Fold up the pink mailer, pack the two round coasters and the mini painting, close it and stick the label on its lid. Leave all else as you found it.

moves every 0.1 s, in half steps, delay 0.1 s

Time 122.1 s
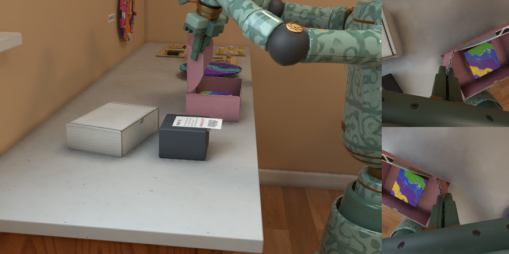C518 R511561649472595483453502588002e574535706 L503560588477595523567498574002e553537520

R505496491501536499500 L507498507497464500500
R505496491500536500500 L506498508497464500500
R504496490501536501500 L505498507499466501500
R504496490501538501500 L505498507499466501500
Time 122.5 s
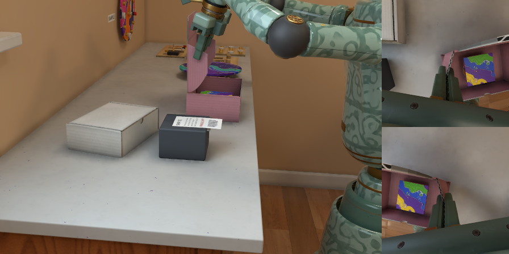C518 R511561647469595492478501598002e573530704 L504560590473595516545498589002e553533522

R504498490500538500500 L505498507497464500500
R502498491500536500500 L503498508497464500500
R499496492500536500500 L503498508497464500500
R499496492502534504500 L502498507497466503500
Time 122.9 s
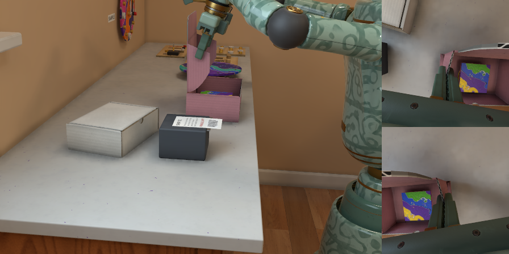C518 R512561645469595501505500600002e572525700 L505560592470595507520499598002e553528526

R504500496502522515500e500500500 L504502504501478517500
R507506498503508530500 L507508501502492531500
R508512499505502537500 L508512497502498537500e504530469
R507514501505500537500 L508514497502500537500
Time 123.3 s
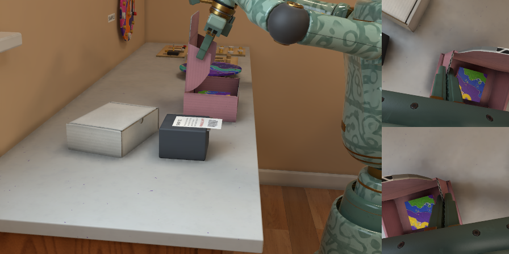C518 R512562644455589507518501598002e573527702 L506561593455589505508499600002e553530522

R506518502505500537500 L504518498502500537500
R503520503507502538500 L501520499502500540500
R501522501507502538500 L503522497502498540500
R500524503507502538500 L500524497502498540500
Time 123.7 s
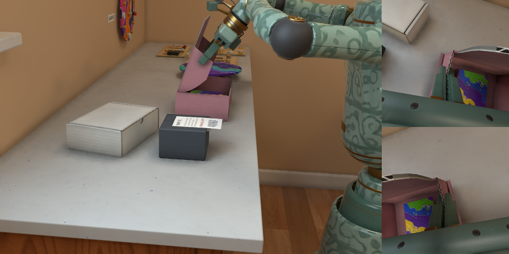C518 R513566644433573510517503598002e575533707 L506565592432573508509497600002e554537517

R499526504507502538500 L499526499504498538500
R496528504507502538500 L496526499502498537500
R493530505507502538500 L494528498502498537500
R492532503508502539500 L493530499502498540500
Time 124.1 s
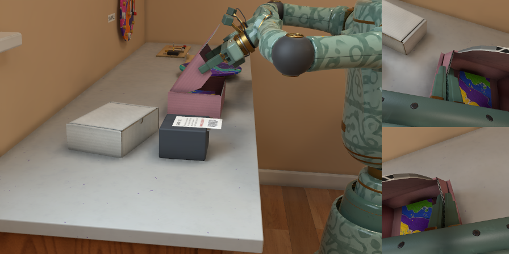C518 R512573644413549511516505599002e575542708 L505572593413549510509496599002e555547514

R490532505508502539500 L490530499502498540500
R490532505506504535500 L490528499504498535500
R495520503504504522500 L496518499501498523500
R497508503e497508492
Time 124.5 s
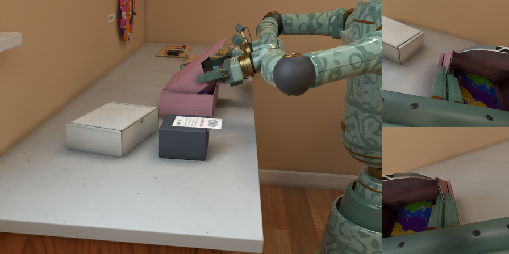C518 R510578644405528512515505599002e576551708 L504578593405528511510495599002e557556514

hold
hold
L500498500500500500518
hold
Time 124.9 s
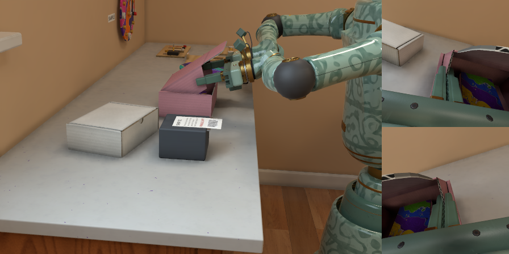C518 R510578644404527512514505599002e575550708 L504578593404527511510496599002e557556514

hold
hold
L503500500
L518494497
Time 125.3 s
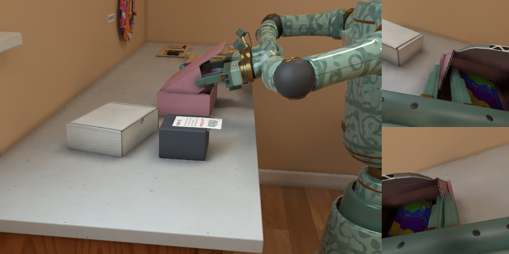C518 R510579644405527514516505599002e575551707 L504578593404527511510496599020e557556514

L537488495499500501494e503504497
L544488496e501504499
L539490495500498500493e501508501
L524492476500486500500e504520501
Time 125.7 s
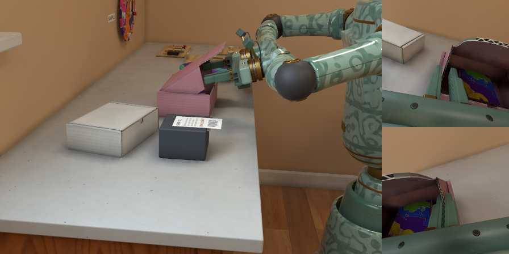C518 R510579644405527514516505599002e575551707 L512576592404526510510496599005e557557514

L507494450500474500506e508528497
L482496436503482497500e515496468
L456494435505500491519e526456432
L444492445507522480500e545446409
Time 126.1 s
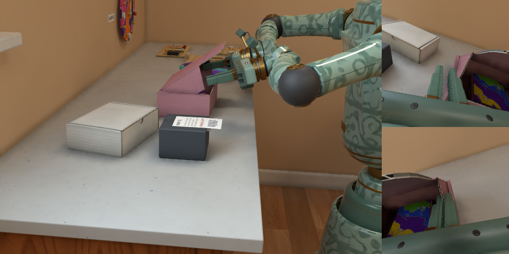C518 R510579644405527514516505599002e575551707 L506575578405531503502494600030e560556506

L444492464511540470520e558448407
L448488481513548464500
L450484493515550462517
L453486511516550464500
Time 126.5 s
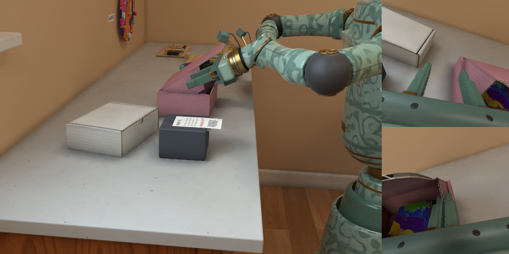C518 R510579644405527514516505599002e575551707 L496573575420550532528483595067e570545491

L456490528516550464516
L459494546516548464500e466488539
L458498562518548465516e447514566
L463504572516550464500e436526590
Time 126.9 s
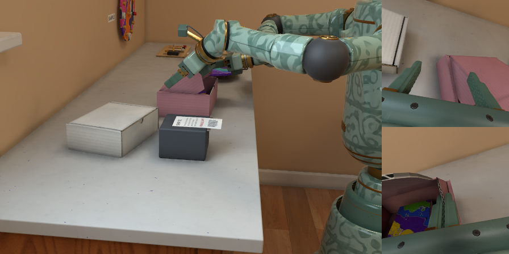C518 R510579644405527514516505599002e575550707 L486572584452562562551462577099e564542498

L468504573515548465500
L475506574515542471510
L479510575513534477500
L488522577509524484500
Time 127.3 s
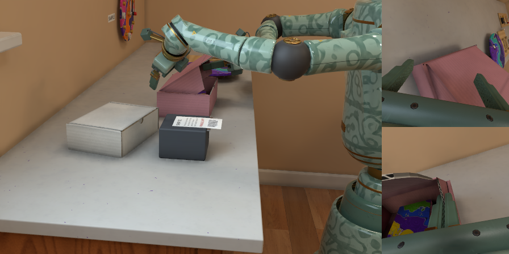C518 R510579644405527514516505599002e575551707 L480574600489562578562443554109e551546525

L495532578504510493500
L499530558500500497500
L499514526
L499502504
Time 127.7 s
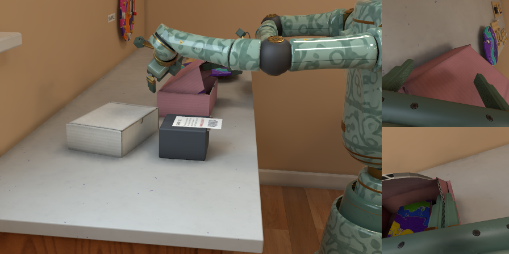C518 R510579644405527514516504599002e575551707 L480579612496561579562439550109e549548540

hold
hold
hold
R501498501500500503518 L507512501500502500500
R506496500 L512524505500506500500
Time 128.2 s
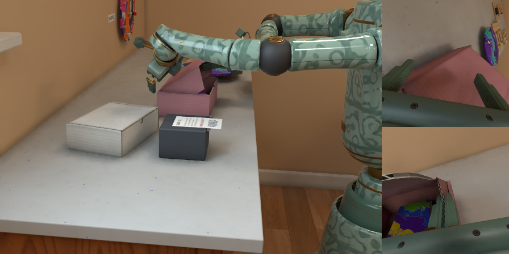C518 R510579644405527514516504599008e575551707 L480580612496561579562439550109e549549540

R521494497 L510518504
R538490493501500501494 L506506502
R543488493e503510500
R538488499500504500493e501510499
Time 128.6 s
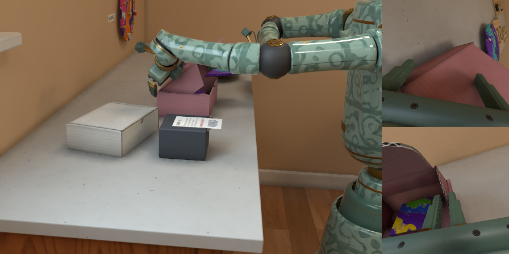C518 R516577643404526514515504599014e576553708 L481582613497561579562439549109e550550541

R528494525500516500500e504524498 L503502500
R520494547504524498500e507528504
R508478539522506490500e508482518
R500460518543480479504e509430529
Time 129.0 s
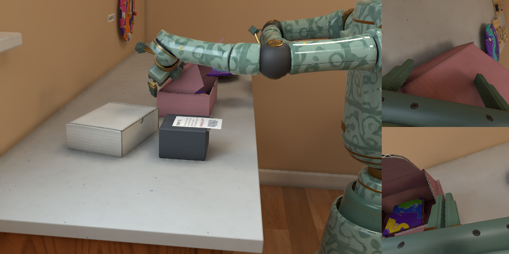C518 R521575650407528524524497597004e577554709 L481583613497561579562439549109e550550540

R498450506551466473500e515408535
R499450504552462471503e523412534
R499450504552462471500
R502448504553462470514
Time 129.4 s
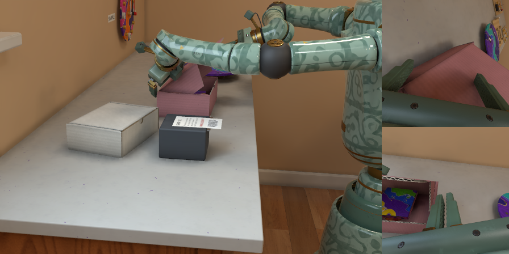C518 R520564651409540512493458590006e582536716 L481582613497561579562439549109e550550540

R504446501553464470500
R507444498552462471512
R508442497552462471500
R508440494552462471518
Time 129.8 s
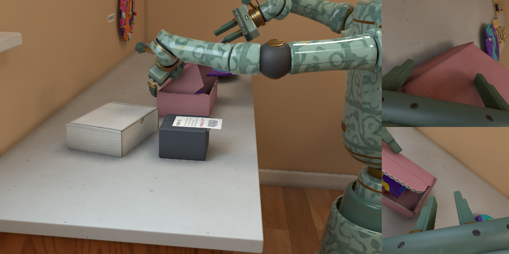C518 R521553651417555506460432562032e586523718 L481582613497561579562439549109e550550540

R506442478551464473500
R502444459545468476525
R496448435540472479500
R491456417534476482505
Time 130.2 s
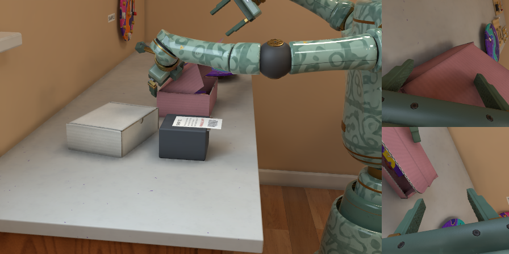C518 R521540641428569509434428521080e583510708 L481582613497561579562439549109e550550540

R488468402523484489500
R486482395511492494500
R485496393504496498500
R485504393
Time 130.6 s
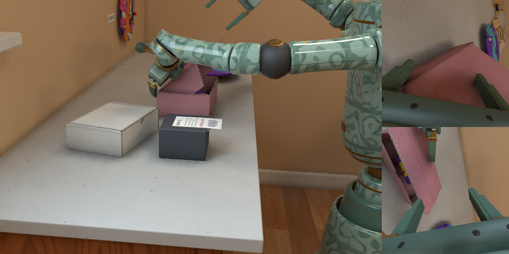C518 R517537621431571511429430510080e575503685 L481582613497561579562439549109e550550540

R482510399
R480512413
R487508448
R495504482
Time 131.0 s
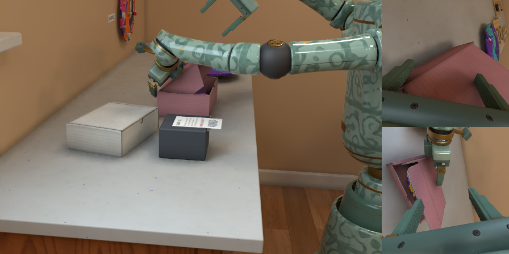C518 R514539603431571511429430510080e571504668 L481583612497561580562439549109e550550540

hold
hold
R499518504499500501500
R496536504499502501500
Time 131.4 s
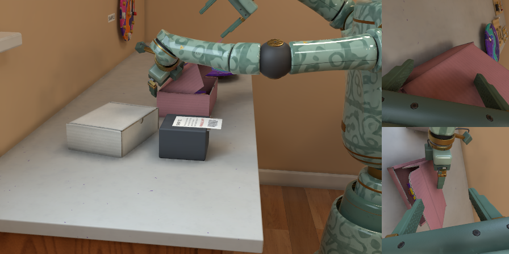C518 R513542604430571510430429511080e571505668 L481582613497561579562439549109e550550540

R493532505
R496520502
R506518500
R508524499
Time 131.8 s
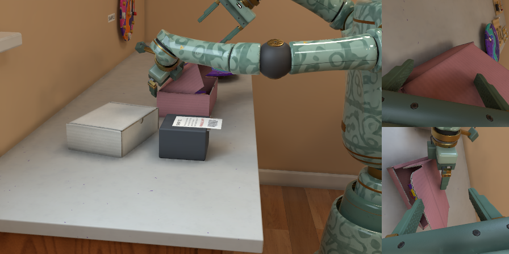C518 R513546604430571511430429511080e570508669 L482582613497561579563439549109e550550540

R508532499
R508536499
R503542500
R497544500 L500500500500500500500
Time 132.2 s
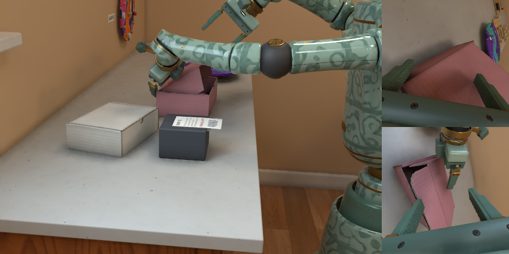C518 R517554603431572510429430511080e569509669 L482582613497561579564440549109e550550541

R490546502
R485548502
R479548506
R479542506
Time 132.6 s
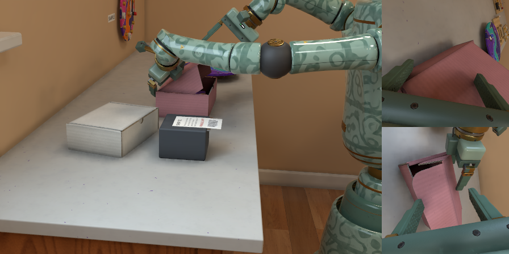C518 R515562603431572510429431511080e567514669 L481582613497561579564440548109e550550540

R476536506
R475532504
R475528504
R475524504
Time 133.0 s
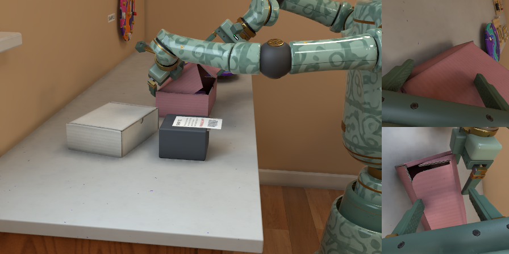C518 R511569604431571510430430511080e565520669 L481582613497561579563440549109e550550540

R475520507
R475518507500500503493
R479518506
R486522504501500501486
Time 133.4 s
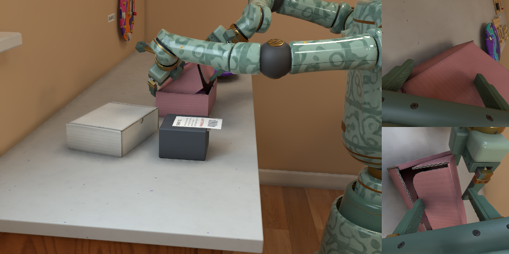C518 R506574605430571510430429512073e564524669 L481582613497561579563440549109e550550540

R492522501
R497520500501500501494
R500514500
R504514501500500500494
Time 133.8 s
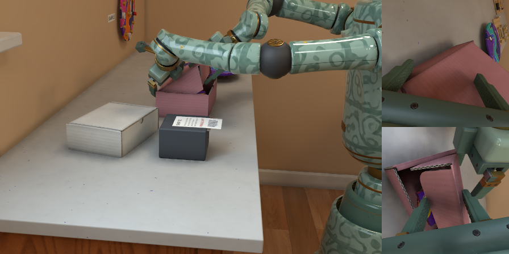C518 R505577605430570511430429511058e563526669 L482582613497561579564440549109e550550540

R508512499
R511510499500502500492
R515506498
R518504497500500500490
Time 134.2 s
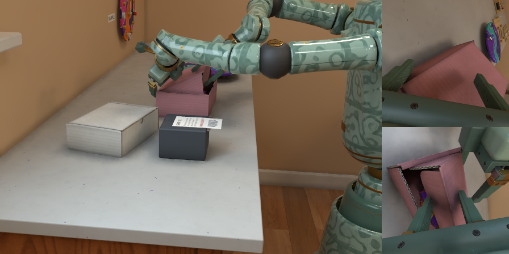C518 R508579605430570511431429511036e563527668 L482583613497561579563440549109e550550540

R518504497
R517508496500500497508
R517512496498500485500
R518518497494500471506
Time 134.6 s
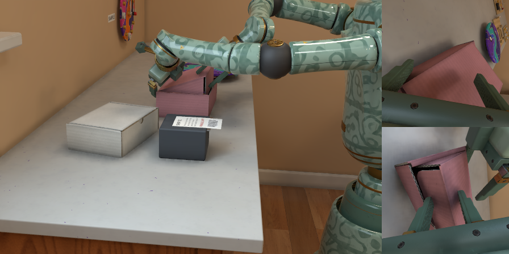C518 R511581604433573510427432511045e563527668 L482583613497561579563440549109e550550540

R518522497492500464500
R518528497493500462500
R515528498495500463500
R510526498495500466500
